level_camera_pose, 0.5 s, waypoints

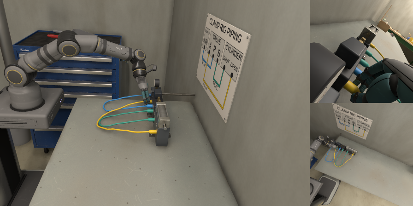R 4 517 953, 22 97 -9, 5 -10 -99, 8, tips 11 29 104, 21 52 106, 6 49 105. Base. Camera 571, 4 48 87, 100 -9 0
R501629488522597491505490401008t500500500i500500500m500500500 B500500500

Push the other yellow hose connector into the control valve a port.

R501629488522597491505490401037t502485500i499512499m500515500
